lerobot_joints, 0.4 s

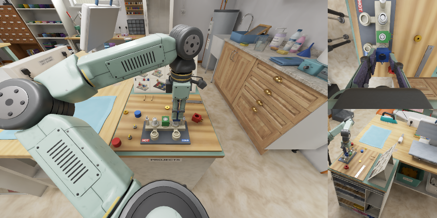R joints -60 114 60 120 53 101 20, 557 -54 124, 0 0 -100, 100 0 0, 33. Torso joints 559. Base. Head 0 43. Camera 239 0 434, 73 0 -68, 0 -100 0
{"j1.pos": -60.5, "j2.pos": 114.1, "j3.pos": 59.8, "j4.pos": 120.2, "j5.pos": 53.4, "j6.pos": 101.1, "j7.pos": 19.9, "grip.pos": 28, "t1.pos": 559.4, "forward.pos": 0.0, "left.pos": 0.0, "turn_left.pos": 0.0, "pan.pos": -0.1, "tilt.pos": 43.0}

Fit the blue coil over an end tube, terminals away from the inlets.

{"j1.pos": -60.5, "j2.pos": 113.7, "j3.pos": 60.5, "j4.pos": 121.1, "j5.pos": 54.0, "j6.pos": 100.4, "j7.pos": 19.6, "grip.pos": 0, "t1.pos": 559.5, "forward.pos": 0.0, "left.pos": 0.1, "turn_left.pos": 0.0, "pan.pos": -0.2, "tilt.pos": 43.0}
